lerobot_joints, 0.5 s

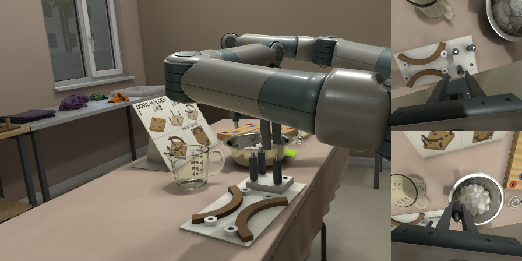R joints 103 35 -91 69 -82 100 -134, 724 -298 202, -2 1 -100, -20 -98 0, 25. L joints 99 1 -85 98 100 -94 97, 485 -122 159, -1 0 -100, -1 -100 0, 50. Torso joints 577. Base. Camera -2 795 445, 63 -74 -22, -77 -63 -8
{"right_j1.pos": 102.6, "right_j2.pos": 34.8, "right_j3.pos": -91.2, "right_j4.pos": 68.7, "right_j5.pos": -81.7, "right_j6.pos": 100.0, "right_j7.pos": -134.1, "right_grip.pos": 19, "left_j1.pos": 98.6, "left_j2.pos": 1.2, "left_j3.pos": -85.1, "left_j4.pos": 98.0, "left_j5.pos": 99.5, "left_j6.pos": -93.9, "left_j7.pos": 97.0, "left_grip.pos": 39, "t1.pos": 576.6, "forward.pos": 0.0, "left.pos": 0.0, "turn_left.pos": 0.0}

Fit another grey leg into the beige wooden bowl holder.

{"right_j1.pos": 101.7, "right_j2.pos": 26.9, "right_j3.pos": -91.9, "right_j4.pos": 50.6, "right_j5.pos": -84.3, "right_j6.pos": 99.6, "right_j7.pos": -140.8, "right_grip.pos": 0, "left_j1.pos": 98.6, "left_j2.pos": -0.5, "left_j3.pos": -84.9, "left_j4.pos": 97.5, "left_j5.pos": 99.5, "left_j6.pos": -93.6, "left_j7.pos": 98.3, "left_grip.pos": 39, "t1.pos": 576.6, "forward.pos": 0.0, "left.pos": 0.0, "turn_left.pos": 0.0}
